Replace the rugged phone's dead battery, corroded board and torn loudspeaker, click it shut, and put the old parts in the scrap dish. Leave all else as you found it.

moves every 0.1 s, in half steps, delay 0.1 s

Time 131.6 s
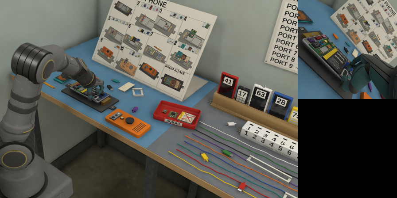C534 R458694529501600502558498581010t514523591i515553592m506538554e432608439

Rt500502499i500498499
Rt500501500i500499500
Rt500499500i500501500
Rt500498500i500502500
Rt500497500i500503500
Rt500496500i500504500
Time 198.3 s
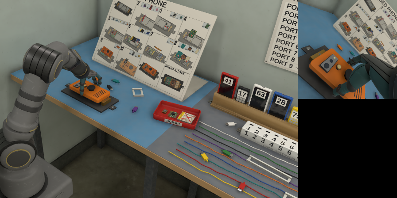C534 R450691540498600504559498581078t512495604i518585605m503585605e436611445

R500500500t500499500i500501500m500502500
Rt500498500m500503500
Rt500495499i500502499m500504500
R502500499t500496499
Ri500502499
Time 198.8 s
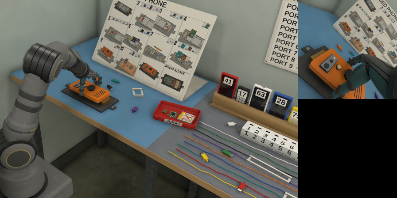C534 R450691541498600504559498581081t512491604i518587605m503589605e436611445

hold
Ri500501500
hold
hold
hold
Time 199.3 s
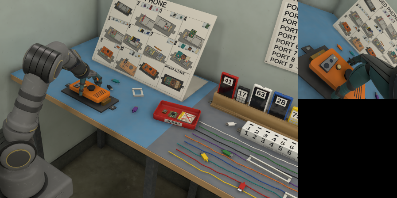C534 R450691540498600504559498581081t512489603i518589604m503590605e436611445

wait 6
R500490500
R503474500
R502452499
R500434497
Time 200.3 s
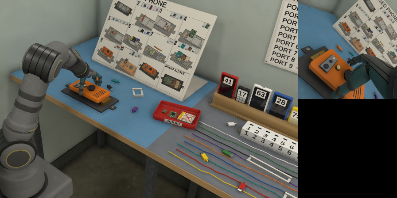C534 R450689540498600504559498581081t512489603i518589604m503590605e435610443

R495414491
R490396485
R484388477
R481396474
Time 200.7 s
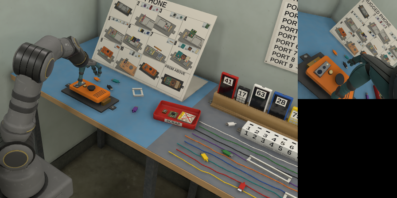C534 R449673539498600505559497581081t512489603i518589604m503590605e427607437

R483416475
R485438481
R491462489
R498480494
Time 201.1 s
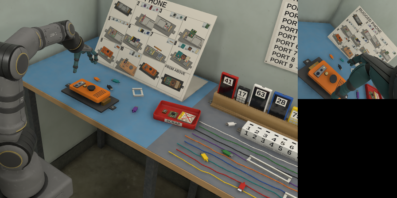C534 R446660535498600504559498581081t512489603i518589604m503590605e413605434

hold
R502498499
hold
hold
hold
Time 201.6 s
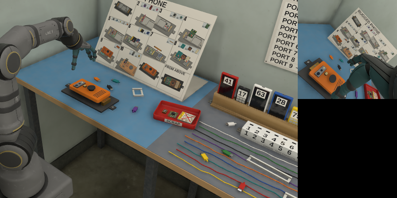C534 R446658534498600504559498581081t512489603i518589604m503590605e412605434

hold
hold
R504500499
hold
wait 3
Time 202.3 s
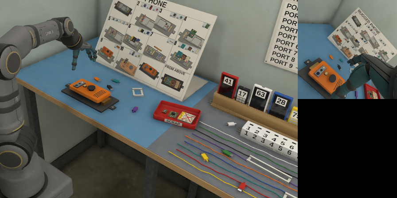C534 R446658534498600504559498581081t512489603i518589604m503590605e412605434

hold
hold
hold
hold
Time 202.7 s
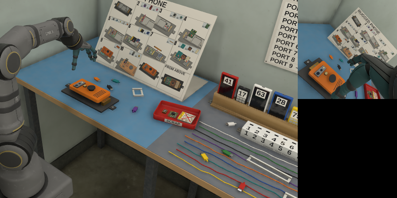C534 R446658534498600504559498581081t512489603i518589604m503590605e412605434

hold
hold
hold
hold
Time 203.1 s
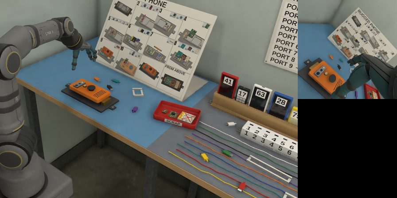C534 R446658534498600504559498581081t512489603i518589604m503590605e412605434

done
